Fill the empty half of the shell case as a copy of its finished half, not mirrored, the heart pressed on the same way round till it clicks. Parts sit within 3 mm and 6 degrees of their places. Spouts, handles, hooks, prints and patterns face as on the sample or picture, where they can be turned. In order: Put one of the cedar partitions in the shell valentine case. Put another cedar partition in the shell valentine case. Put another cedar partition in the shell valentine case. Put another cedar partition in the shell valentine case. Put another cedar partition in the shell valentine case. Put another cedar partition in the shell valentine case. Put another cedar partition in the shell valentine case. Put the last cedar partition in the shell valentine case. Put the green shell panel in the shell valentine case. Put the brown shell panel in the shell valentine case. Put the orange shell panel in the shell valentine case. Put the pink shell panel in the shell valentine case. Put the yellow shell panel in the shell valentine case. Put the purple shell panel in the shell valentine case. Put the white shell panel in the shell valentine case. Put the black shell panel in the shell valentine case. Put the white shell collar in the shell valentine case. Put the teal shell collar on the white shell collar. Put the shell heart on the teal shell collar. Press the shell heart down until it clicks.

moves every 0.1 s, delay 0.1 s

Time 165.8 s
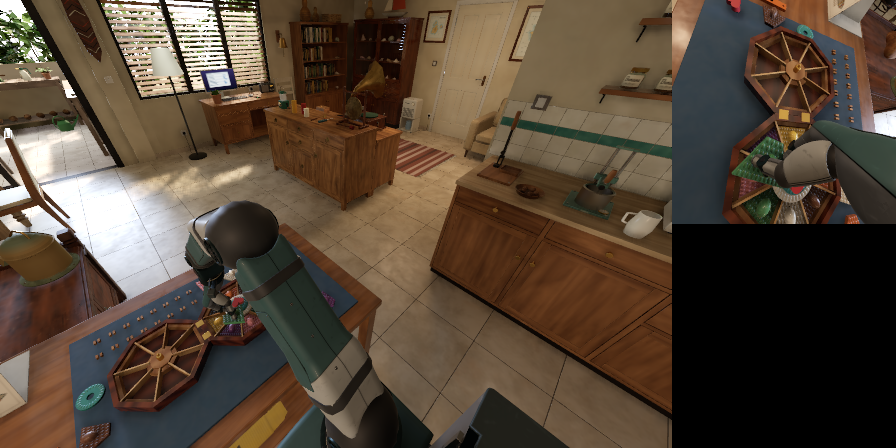C538 R415666360557582507418557497000t550540619i520546621m505540564e464552317

R445502454499524504500
R449502458499523504500
R461503468499518503500
R474506478499513502500
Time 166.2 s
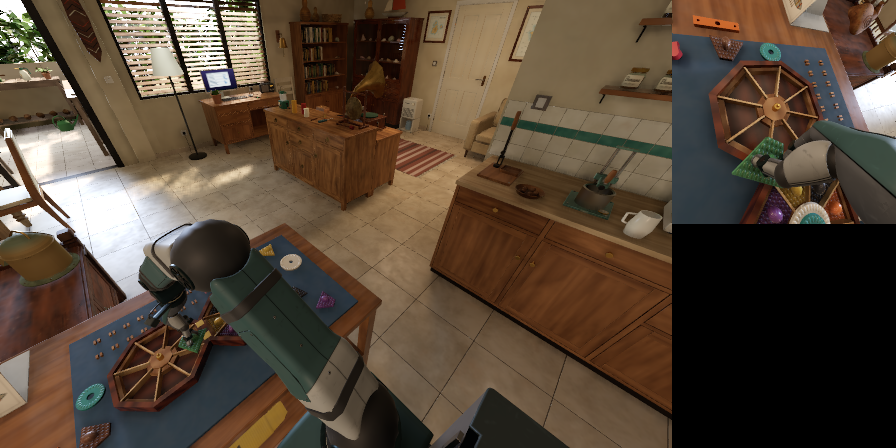C538 R393667341551585488419553524000t550540619i520547621m505540564e455555310

R486512489
R494518496500502501500
R499516500
R500511500
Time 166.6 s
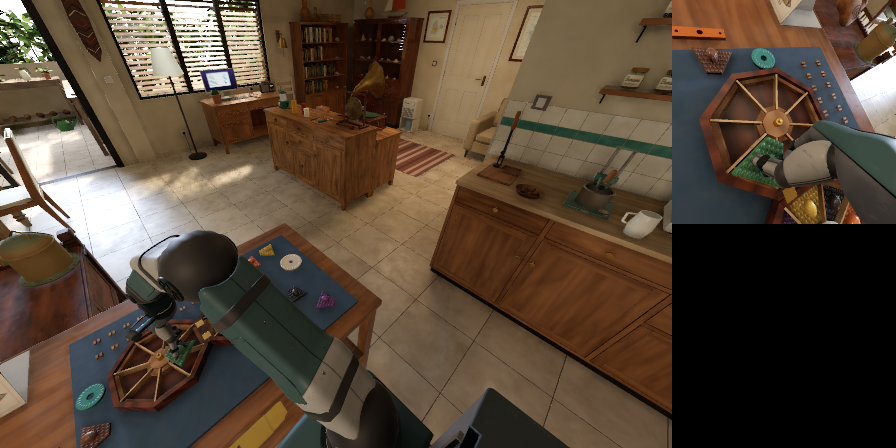C538 R388672337549585483420552530000t550540619i520547621m505540564e450559308

hold
R500501500
hold
hold
R502504501500501500500
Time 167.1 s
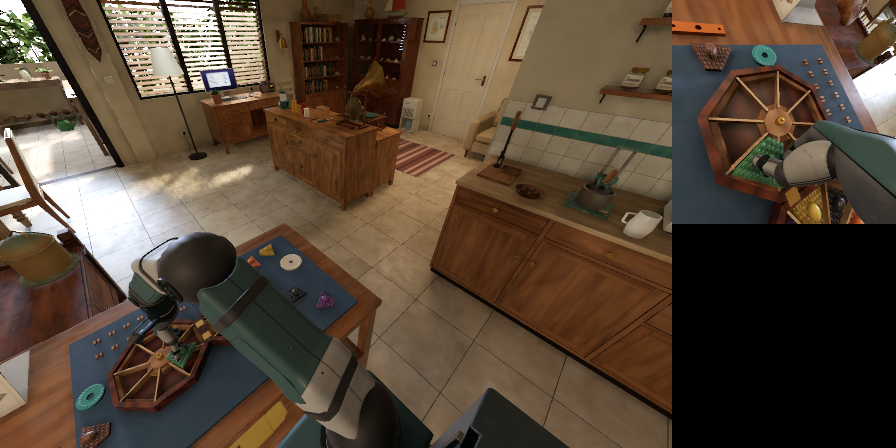C538 R388674337549586483420552530000t550540619i520547621m505540564e449560309

R503508501
R503510501500501500500
R502509501
R501507501
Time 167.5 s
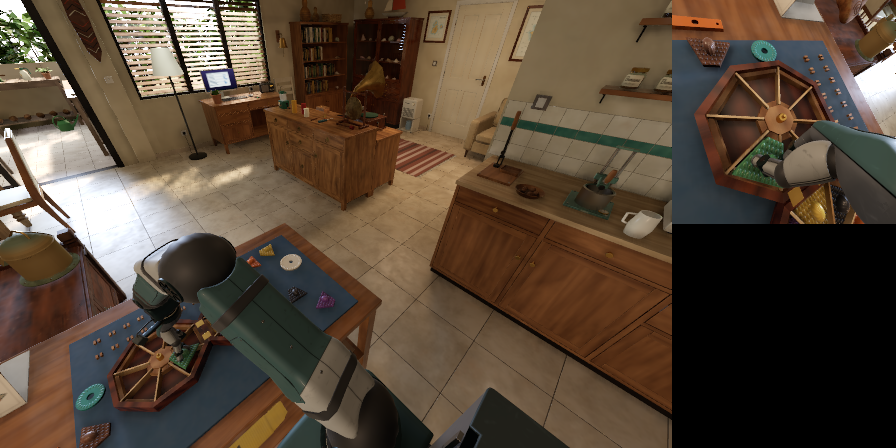C538 R389677337549586482420552531000t550540619i520547621m505540564e449561309

R499505501
R498503500
R497502500
R498505500
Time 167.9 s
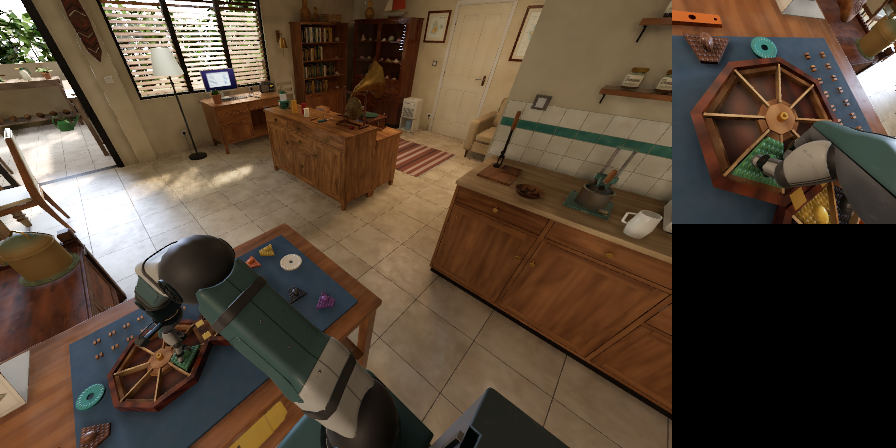C538 R389679338549586482420552531000t550540619i520547621m505540564e448562310

R499509500
R501512500
R501511500
R501507500
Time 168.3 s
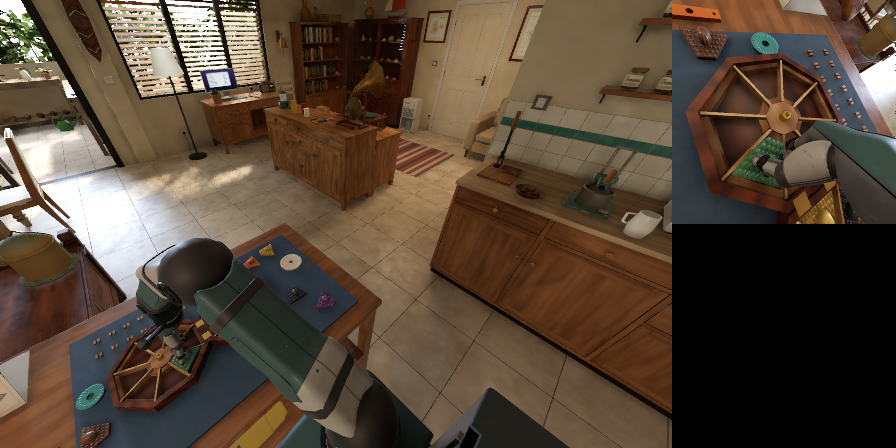C538 R388683338549585482420552531000t550540619i520547621m505540564e446564311

R500504499
hold
R500501500
hold
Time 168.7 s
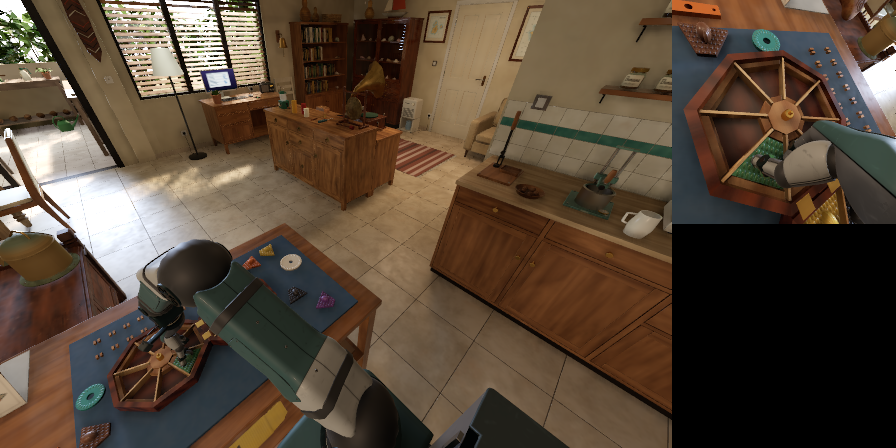C538 R388684337549586482420552531000t551540619i520546621m505540564e445565311

hold
hold
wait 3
Rt498509497i500499498
Rt498514495i501499497
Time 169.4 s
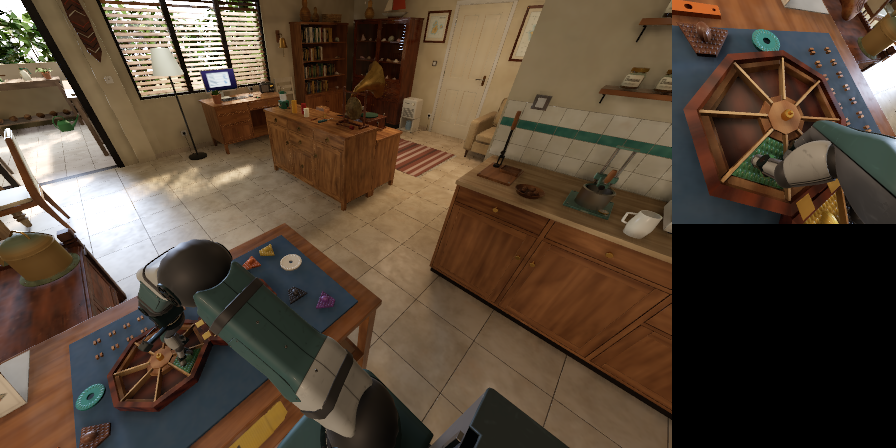C538 R388684338549586482420552531000t551540619i520546621m505540564e446565311

Rt497518494
Rt496518493i501499497
Rt496517494i500498498
R499501500500500500500t496513496i499496500
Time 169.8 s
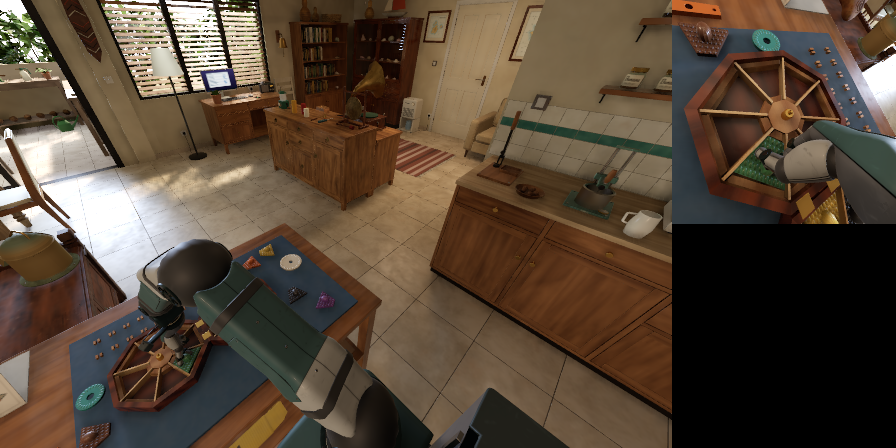C538 R388684338549586483420552531000t553550615i521546618m505540564e445565311

Rt498505499i498494500
hold
Rt504477507i500502501
Rt504474507i501506502
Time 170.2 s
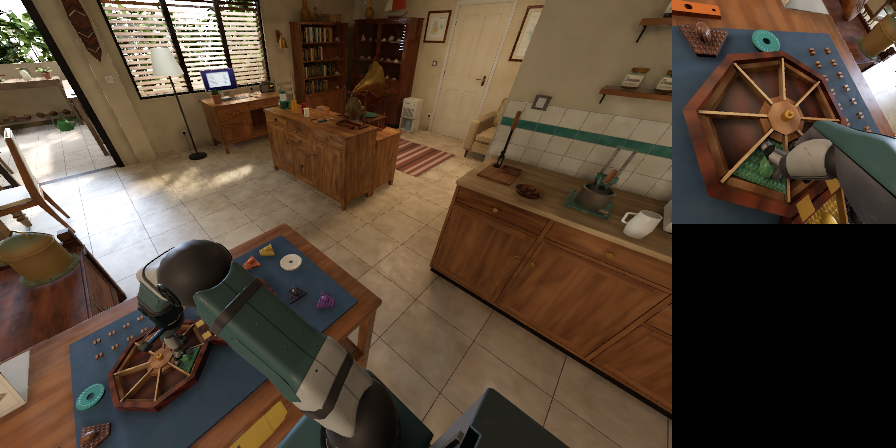C538 R388684338548586483420551531000t552559612i520541618m505540564e446565311

Rt503478505i503510503
Rt503484500i504509502
Rt501501499i504508503
Rt502509498
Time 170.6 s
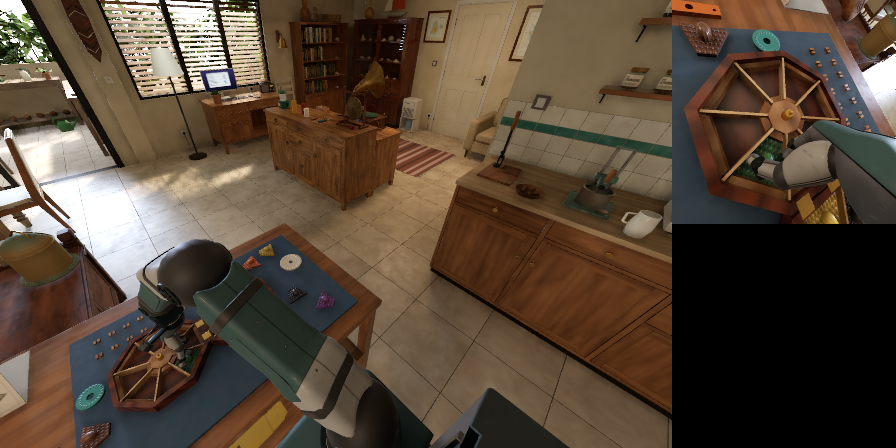C538 R388684338548586483420551531000t557533617i522547619m505540564e445565311

Rt502512498i500504504
Rt501509498i498501502
Ri497497501
R500501501i498496499
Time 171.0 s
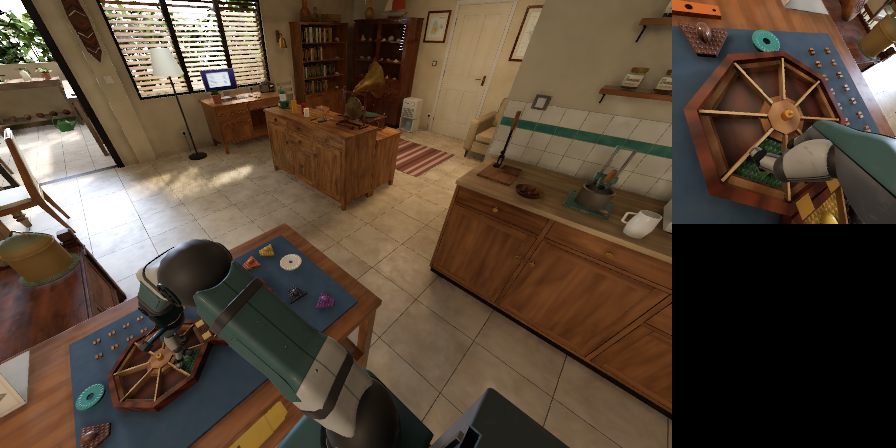C538 R388684338548586483420551531000t558544615i521547621m505540564e446565311

R501501502t499504498i498495498
R501499502t499506497i500497498
R501496502500501500500t499504497i501500499
R500494502t499504497i501502500
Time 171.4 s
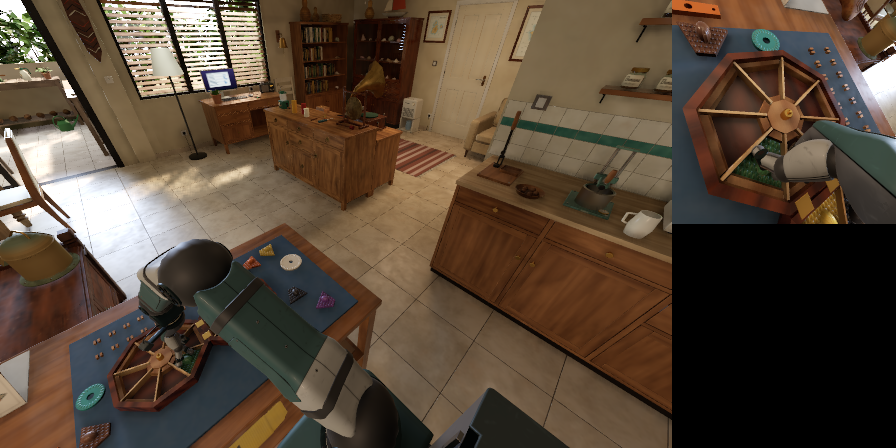C538 R388684338549586483420552531000t558548613i519542619m505540564e446565311

R500492501500500500500t500499501
R497488497500498500500t501498502
R491482489500494499500t501497503i500501500
R482479480500490498500t501498502
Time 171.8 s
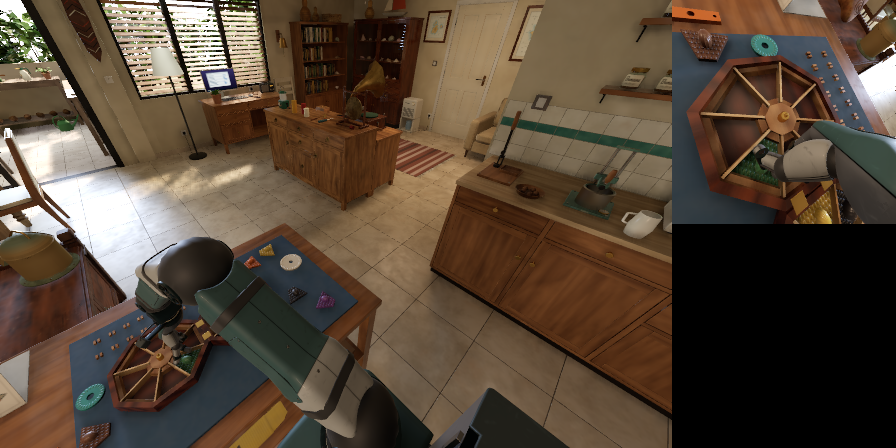C538 R388681338549586483420552531000t558548613i520544619m505540564e447564310

R471484468499484497500
R463491459499479496500
R458497453499476496500
R457499452499476496500
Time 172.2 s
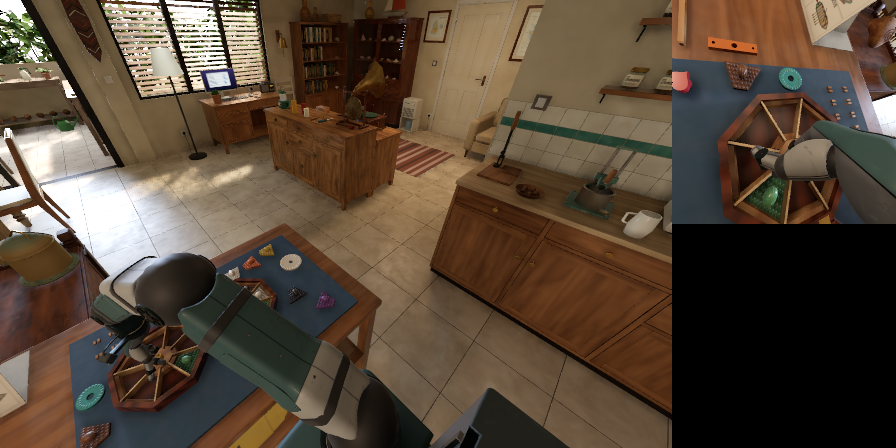C538 R376674324555583495417556510000t559546615i520545619m505540564e442566304

R456499452499477496500
R456500453499478496500
R456500454499478497500
R461500459499481497500
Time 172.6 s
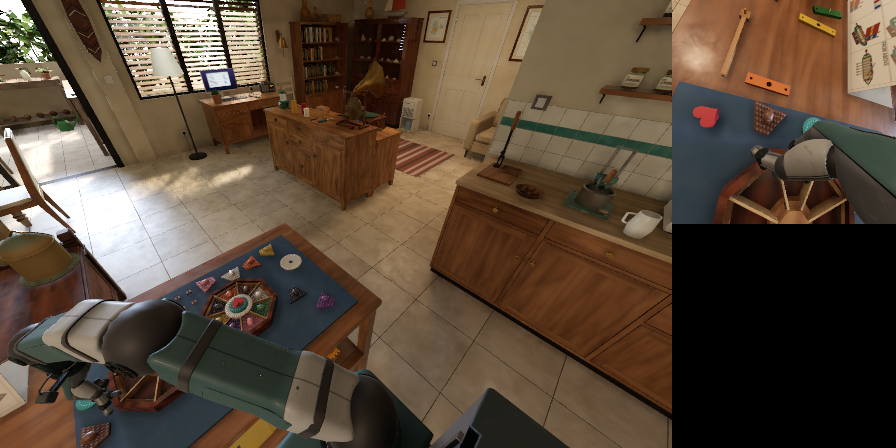C538 R357674306559580513423561482000t559546615i520545619m505540564e431580294

R470499469500486498500
R481501480500491499500
R491504491500496500500
R497507497
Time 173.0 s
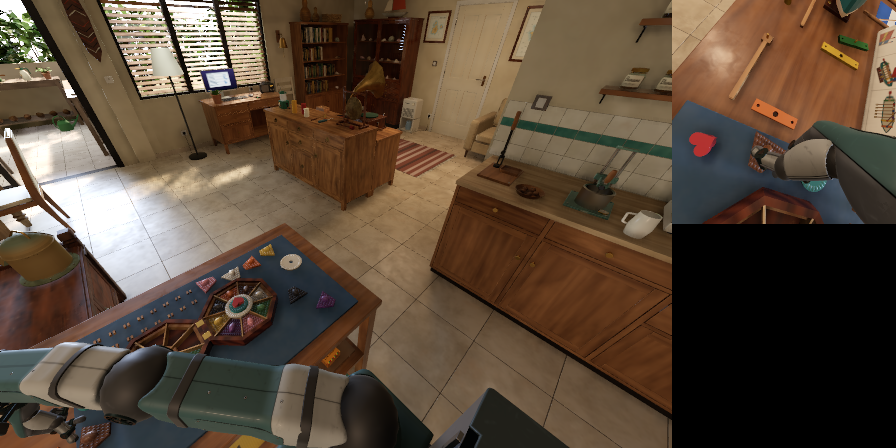C538 R346674294558578524429563468000t559546615i520545619m505540564e423601287

R499507500500500500500
R499505501
hold
hold
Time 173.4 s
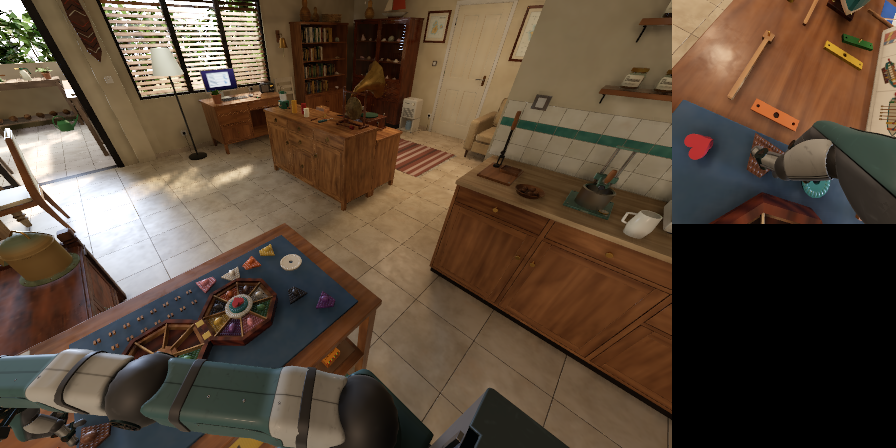C538 R346676294558578524429563467000t559546615i520545619m505540564e422606286

hold
R500503500
R500507500
R499512500500501500500
R499516500
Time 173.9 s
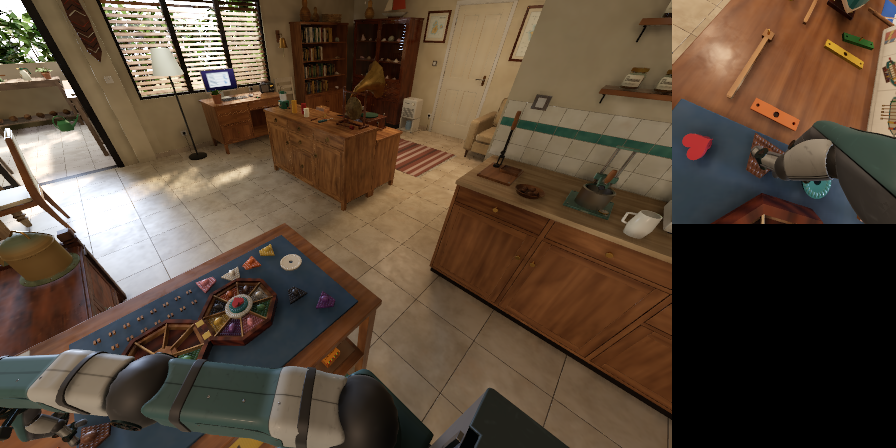C538 R346678294558578524429563468000t559546615i520545619m505540564e422607287

R500519500
R500518500
R500515500
R500511500
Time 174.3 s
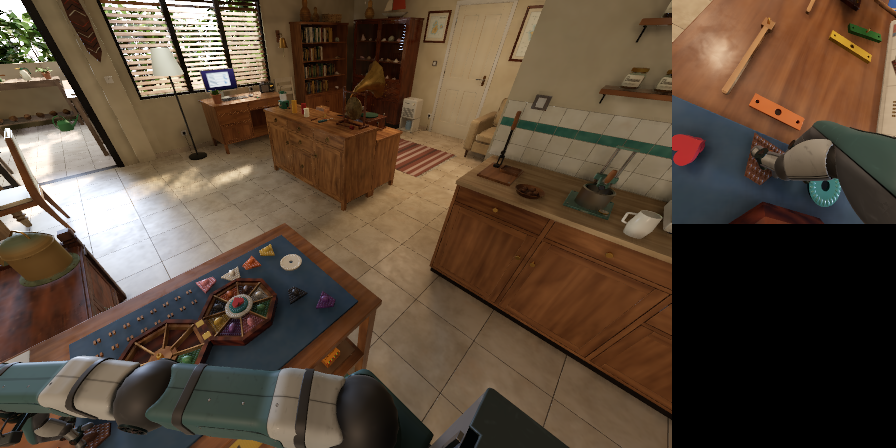C538 R346685294558578524429563468000t559546615i520545619m505540564e422613287

R500507500
R501505499
hold
R501501499
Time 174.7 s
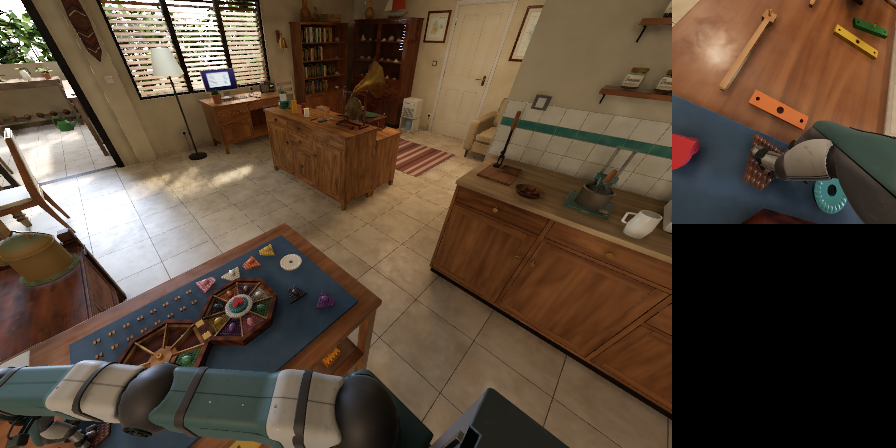C538 R346688294558578524429563468000t559546615i520545619m505540564e422616286

Ri501502501
R501500499i502503502
Ri502504503
Ri502505503
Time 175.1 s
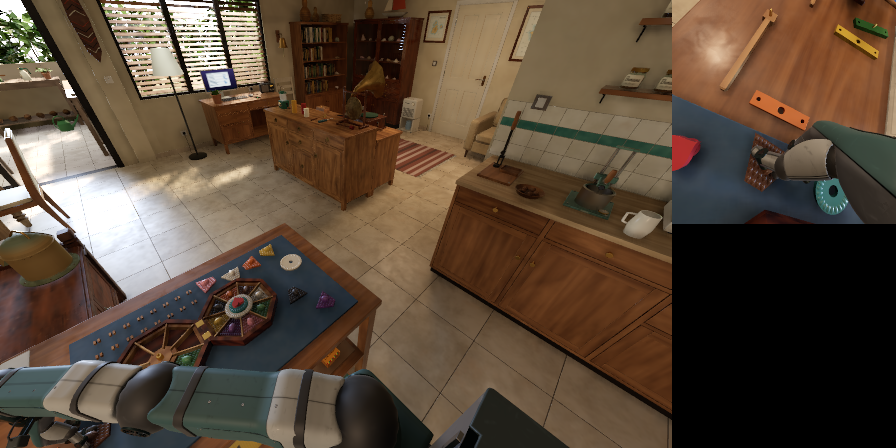C538 R346689294558578524429563468000t559546615i521544619m505540564e422614286

Rt501497501i500504502
Ri500502501
hold
Rt501497501
Rt501497500
Rt501497500
Rt501497500
Rt494503502i500503501
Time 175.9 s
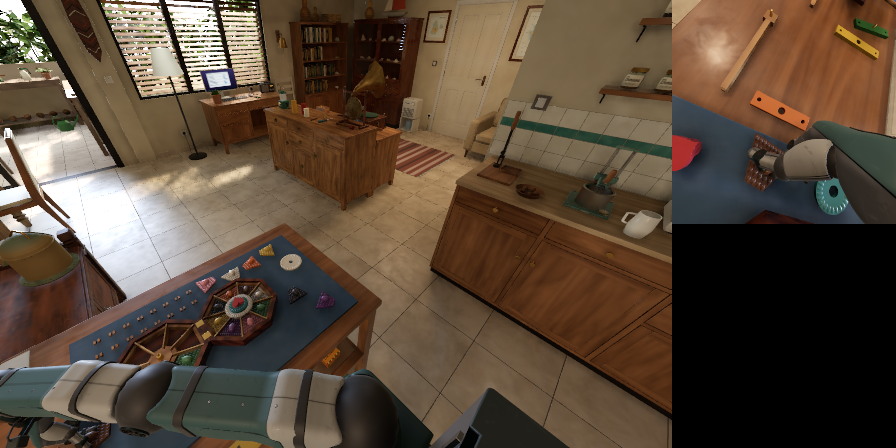C538 R346688293558578524429563468000t560541616i521544620m505540564e422614286

hold
Rt494504501
Rt494501502
Rt494499502
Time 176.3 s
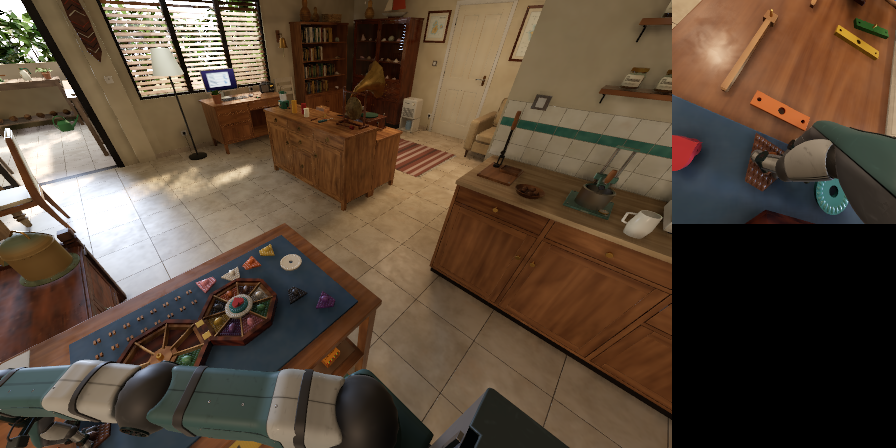C538 R346688293558578524429563468000t554543618i521545619m505540564e422614286

Rt494497502
Rt494496502
Rt495497502
Rt495501501
Rt495506500
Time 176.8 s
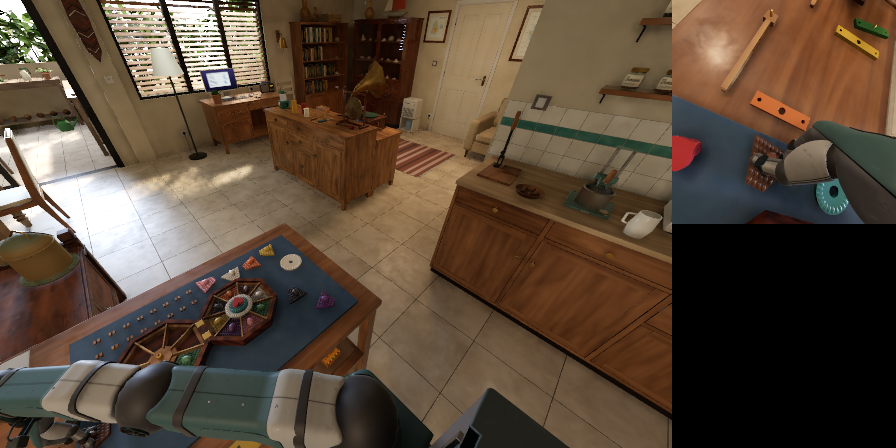C538 R346688293558578524429563468000t552540619i521545619m505540564e422614286

hold
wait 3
R500499501
R499496501
R499493500
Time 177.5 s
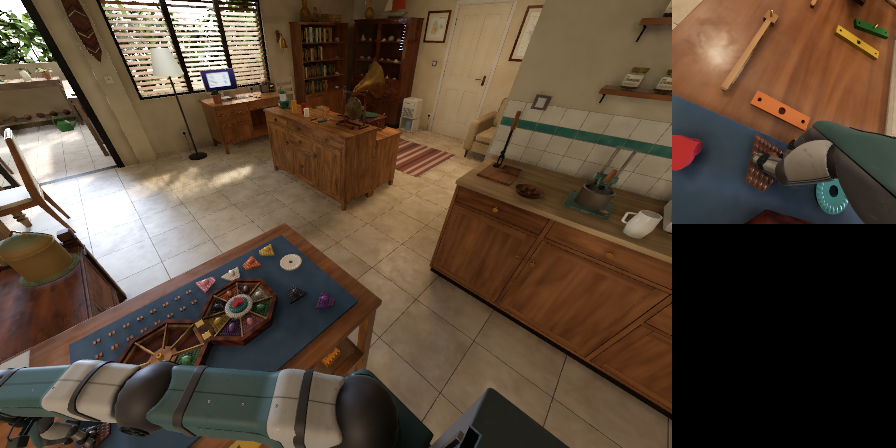C538 R346688294558578524429563468000t551542619i521546620m505540564e422613286

R500489500
R501485500
R501485500
R500487500
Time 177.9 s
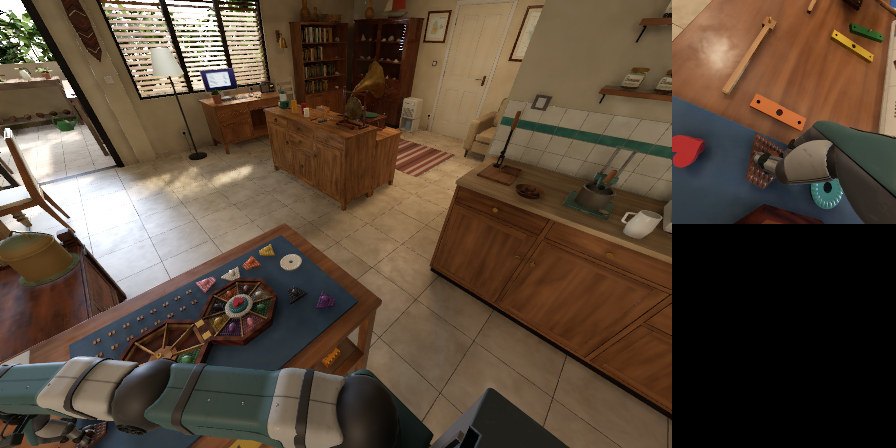C538 R346684294558578524429563468000t551543619i521548621m505540564e422610286

R500492500
hold
hold
hold
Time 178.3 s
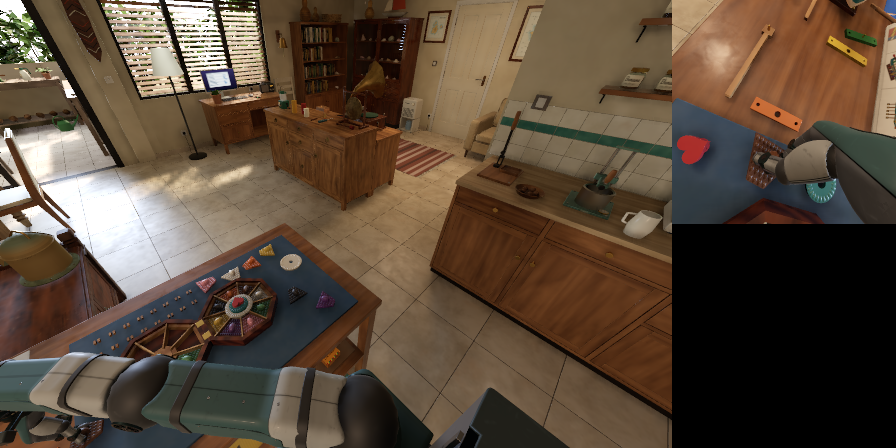C538 R346681294558578524429563468000t551543619i521548621m505540564e422608286

R500497500
R500492500
R501481501500502500500
R504474504500505499500
R509473512500514499500
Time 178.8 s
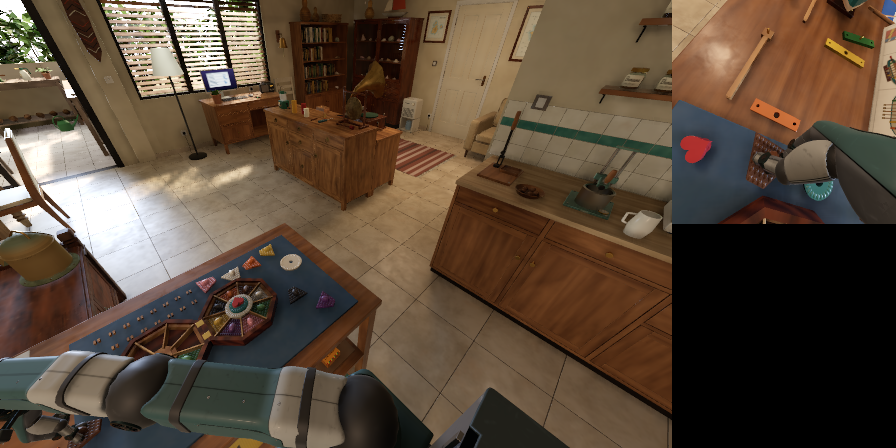C538 R346677294558578523429563469000t551543619i521548621m505540564e423605286

R515479522501525498500
R521486532501537496500
R525494539502545495500
R525499543503550494500
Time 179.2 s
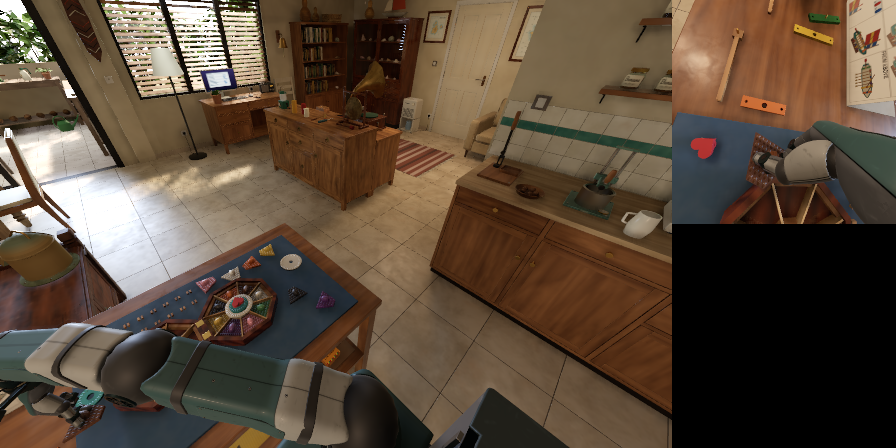C538 R351669299564576508425564488000t551543619i521548621m505540564e426592292

R524499546503551494500
R523500548504551494500
R522500549504552494500
R521501551505552493500
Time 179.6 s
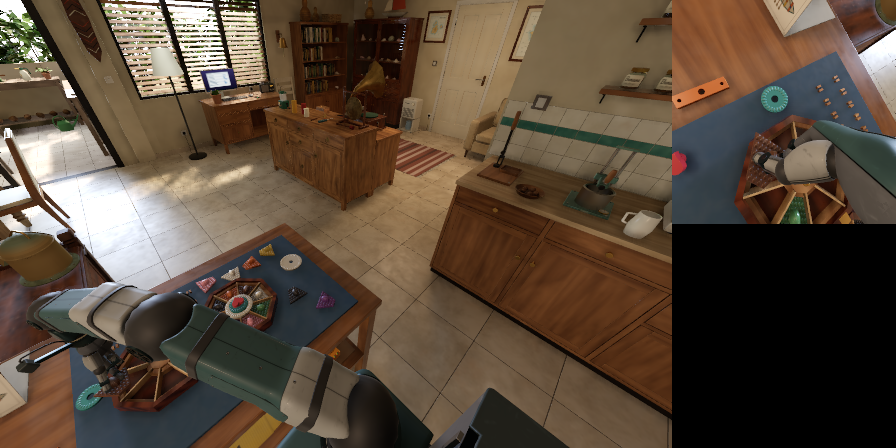C538 R362668318558571461445570545000t551543619i521548621m505540564e431585303

R521501553505551492500
R520502553505549492500
R519502549505545493500
R515502538504535494500
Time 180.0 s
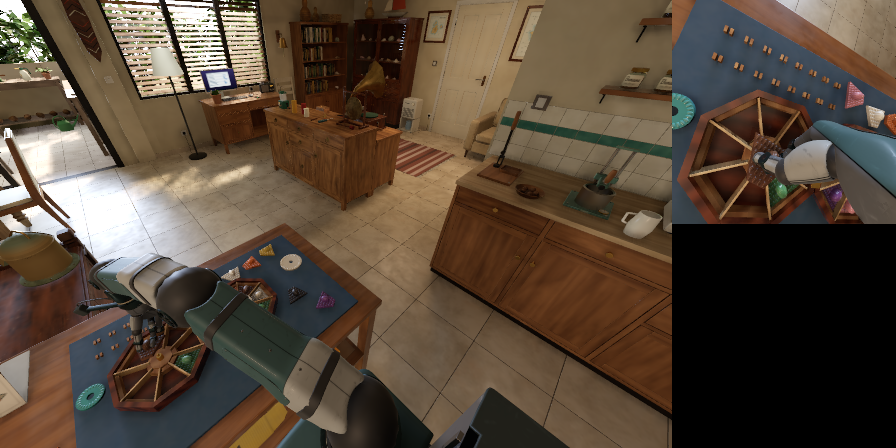C538 R369668339525570434497569572000t551543619i521548621m505540564e436584315

R509503525503523496500
R503507511502512498500
R501510503
R500510499
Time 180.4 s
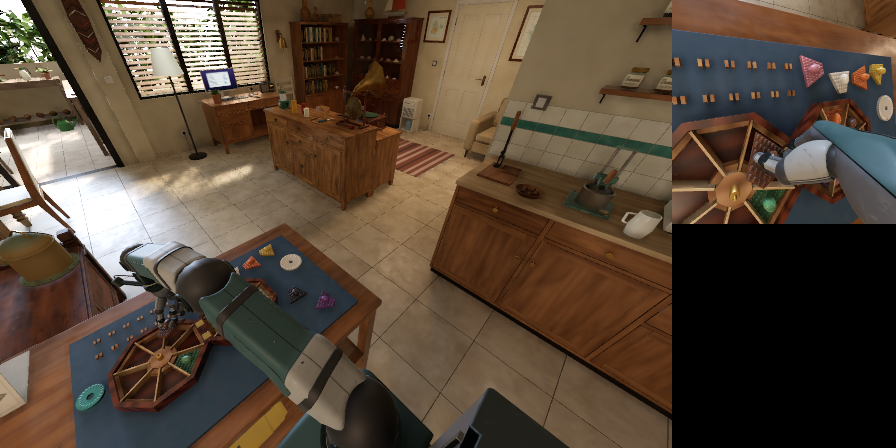C538 R373669350505572431528565570000t551543619i521549621m505540564e439586321

R500507499
hold
R500501500
hold
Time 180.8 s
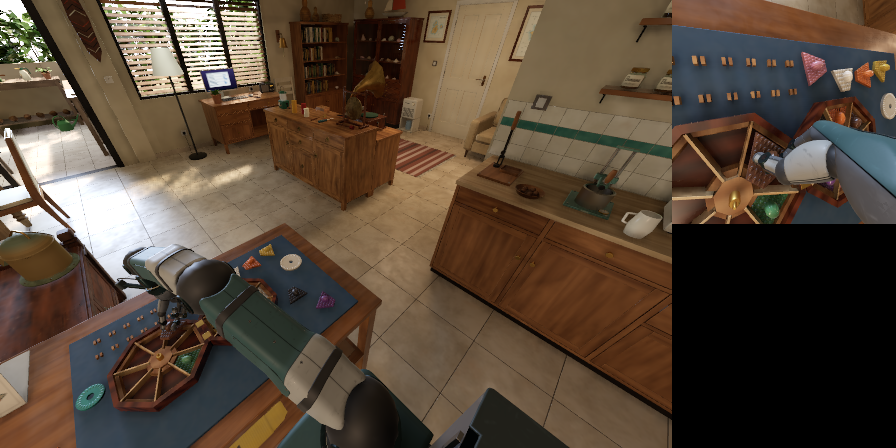C538 R373673350504572431529565570000t551543619i521549621m505540564e438587321

hold
R499504501
R499508502
R499510502500499500500
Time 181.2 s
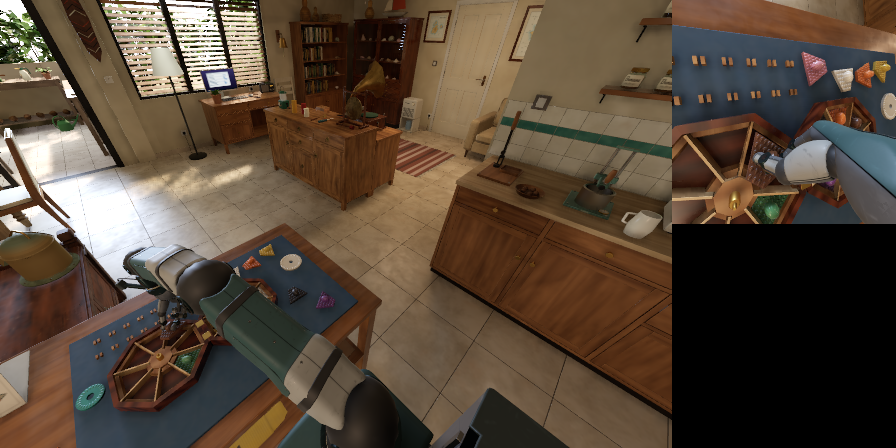C538 R373674351504573431529565570000t551543619i521549621m505540564e438588321

R500508502
R500507500
R500505499
R500503498
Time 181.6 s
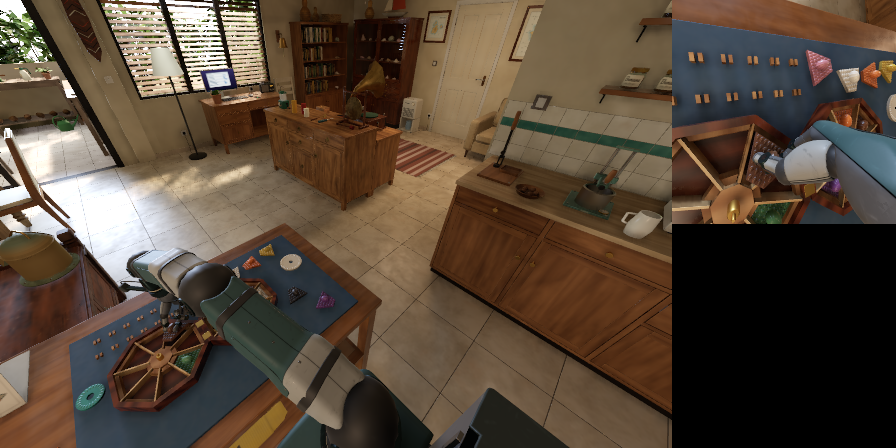C538 R373677351504572431528565570000t551543619i521549621m505540564e438590322

R500502497
R500503498
R500506499
R501508501
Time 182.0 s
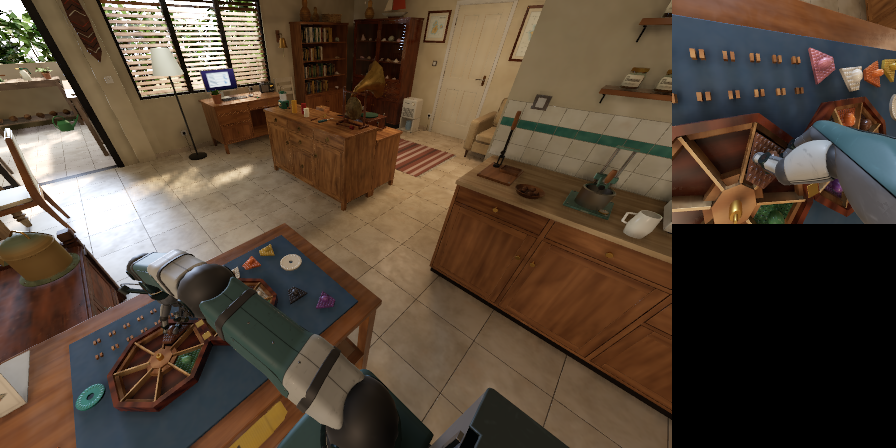C538 R373679350504572431528565570000t551543619i521549621m505540564e437590322

R500508501
R500506501
R500504500
hold
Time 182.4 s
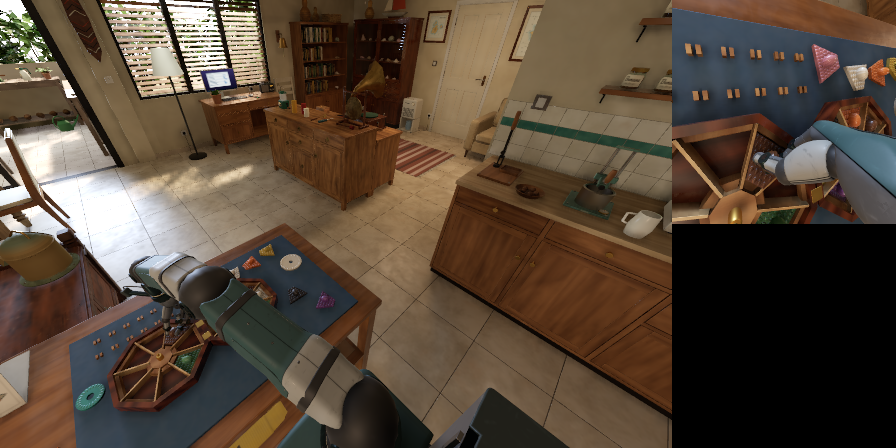C538 R373682350505572431528565570000t551543619i521549621m505540564e437592322

hold
hold
hold
hold
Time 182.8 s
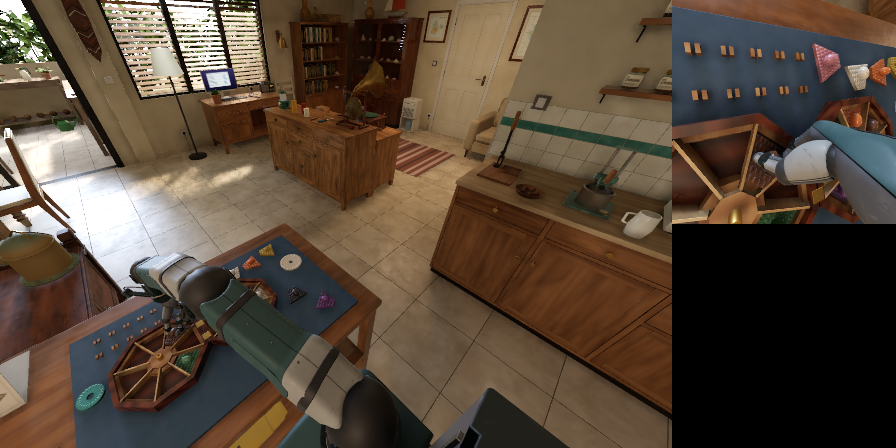C538 R373682350504572431528565570000t551543619i521549621m505540564e437592322

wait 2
Rt499503498i499494497
Rt499504496i499491495
Rt499506496i499489494
Rt499506496i499490494
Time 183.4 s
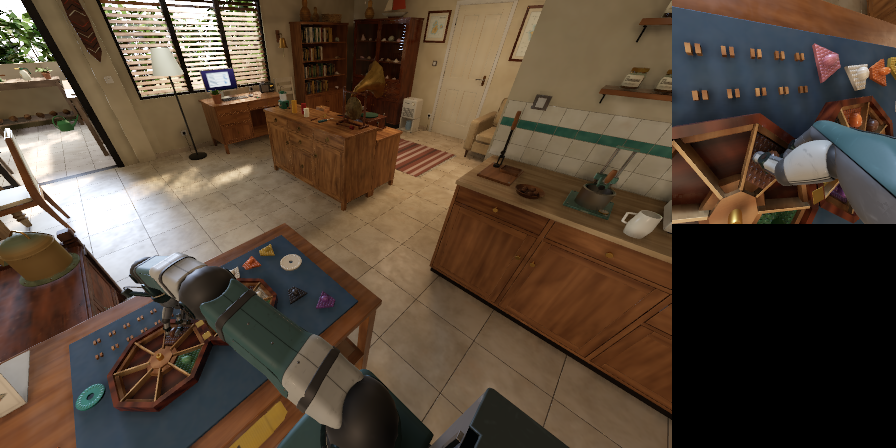C538 R373682350504572431528565570000t552544617i520545620m505540564e437592322

Rt499507497i500495497
Rt500507499i500501501
Rt500506501i500509506
hold
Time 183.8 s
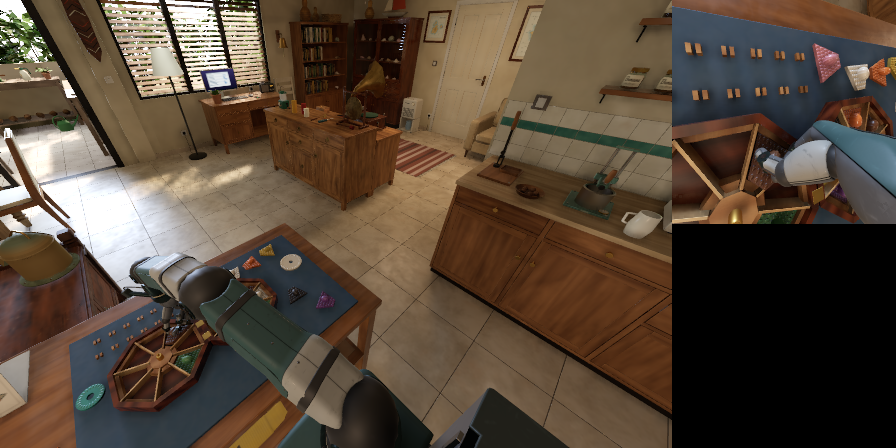C538 R373682350505572431528565570000t553548615i520538615m505540564e437592322

hold
Rt503494500i501501499
Rt502483502i501499498
Rt503483502i502499497
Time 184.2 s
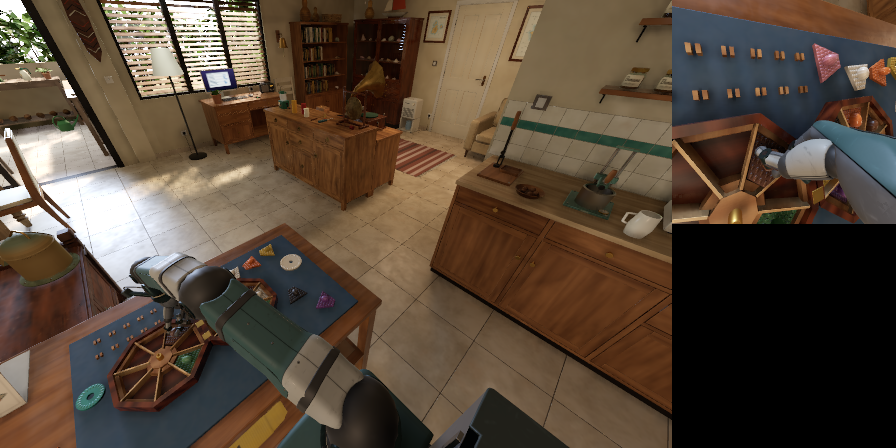C538 R373682350504572431528565570000t554550616i520546621m505540564e437592322

Rt502491500i501499498
R500500500t500504497i500500501
Rt502509497
Rt502509498
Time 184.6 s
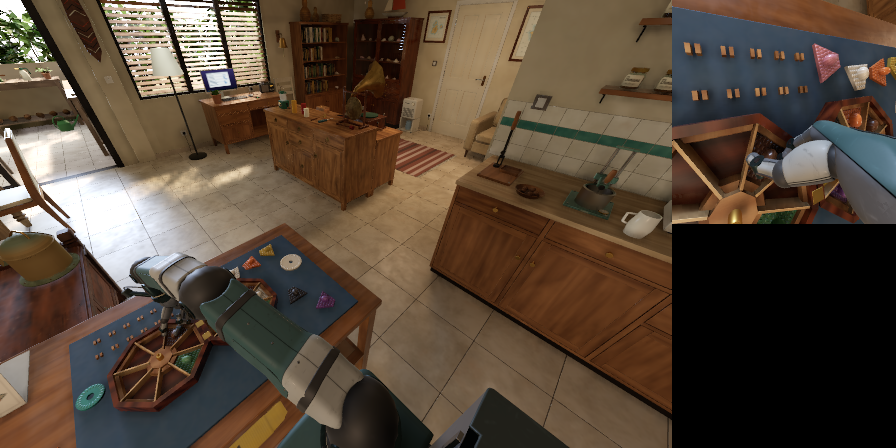C538 R373682350504572431528565570000t557537617i521545618m505540564e437592322

R501500500i499500500
R502499500t500505499
R502497500t498508497
R502494500t499505497
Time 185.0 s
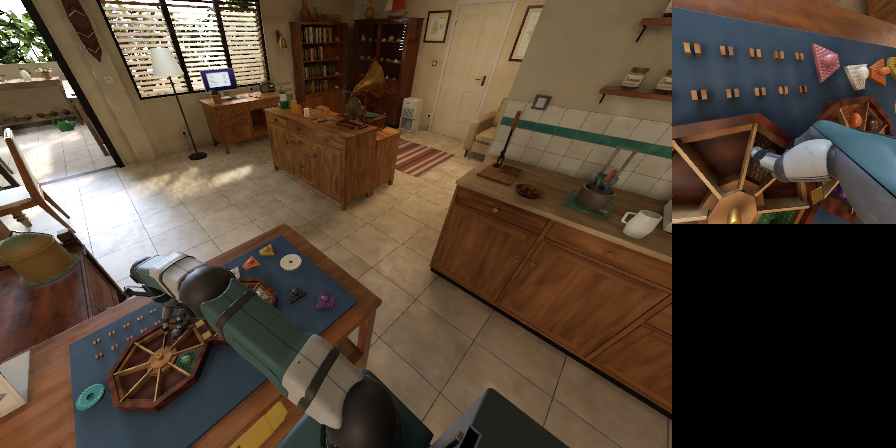C538 R373682351504572431528565571000t559545615i520545619m505540564e437592322

R501492500t499502499
R501490500t501497501
R501482502500501500500t501496502
R503474506500502500500t501497502
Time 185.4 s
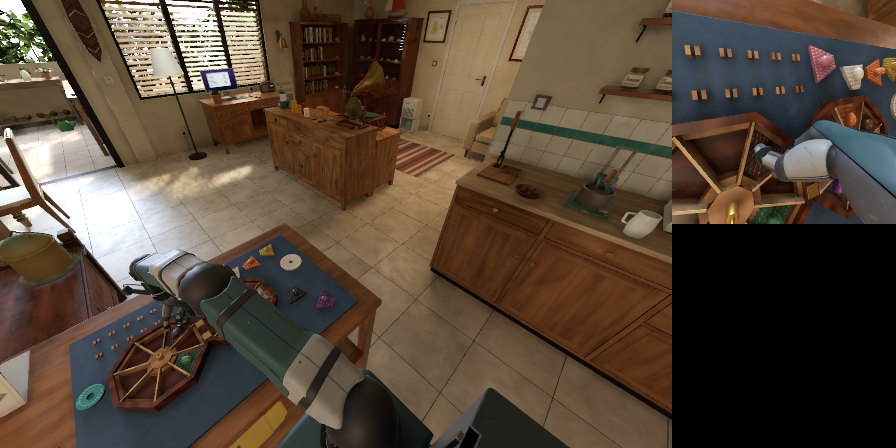C538 R374680351504572431528565570000t557550613i520545619m505540564e438590322

R509474519502505502500
R516479533503510503500
R524488548504515504500
R528495557505517505500
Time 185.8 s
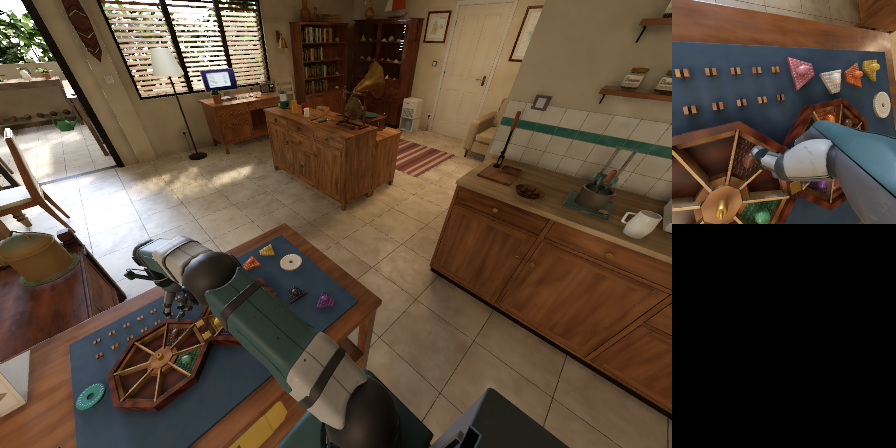C538 R377669358497574433532564570000t558546615i520545619m505540564e442583324

R530499561506518506500
R530500561506518506500
R531500561506518506500
R531500562506518505500
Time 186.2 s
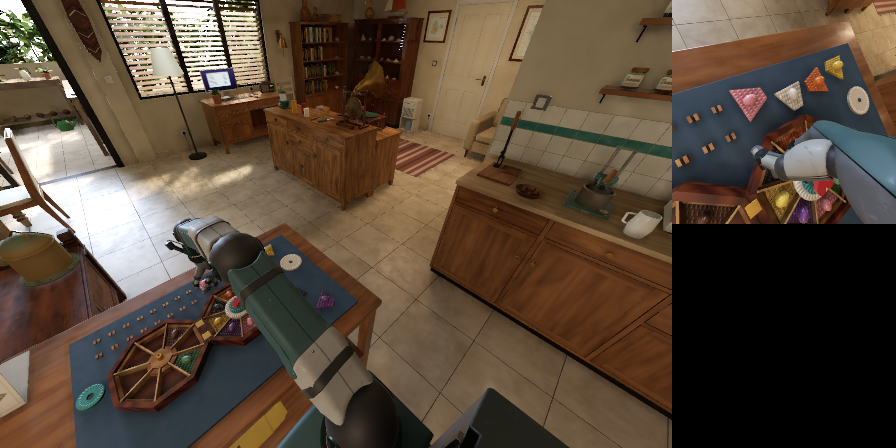C538 R388668382476578442544562565000t558546615i520545619m505540564e451580333

R531499562507518505500
R531499561507518505500
R530499559507517505500
R528500554506515505500
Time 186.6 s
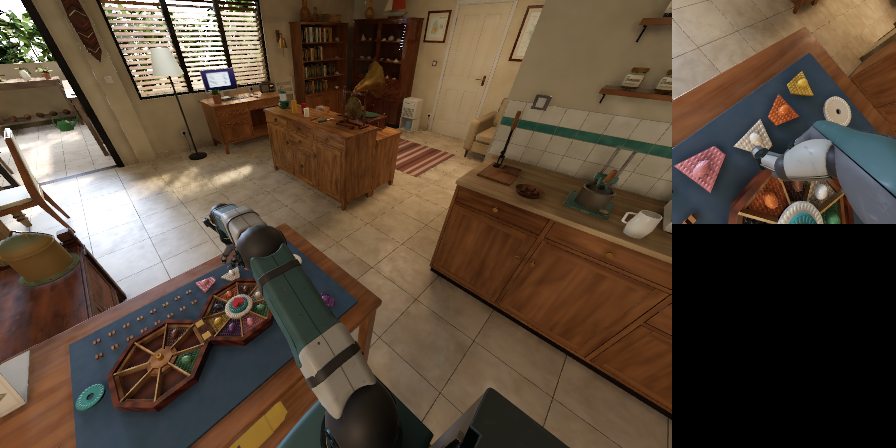C538 R401668408457580458556560558000t558546615i520545619m505540564e460583343

R522504542505511504500
R515509528503507502500
R507517514502504501500
R502523505
